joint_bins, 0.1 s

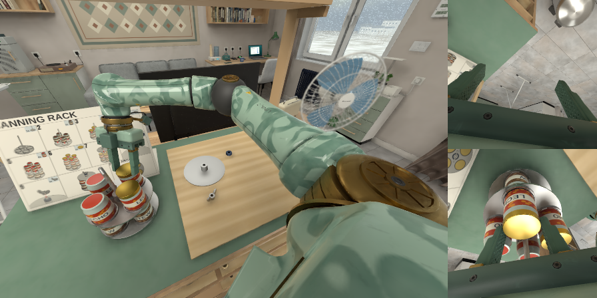R joints 109 29 -95 72 147 -102 -42, 582 -132 161, -14 31 -94, -91 -42 0, 54. L joints 90 64 -36 127 154 -153 120, 443 315 309, 43 -1 -90, -1 100 -1, 110. Torso joints 244. Base. Head -52 39. Camera 161 -67 489, 48 -61 -63, -78 -62 0

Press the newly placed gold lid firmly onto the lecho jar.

129 128 128 128 129 127 129 98 128 128 128 128 128 128 128 255 128 128 128 128 128 128
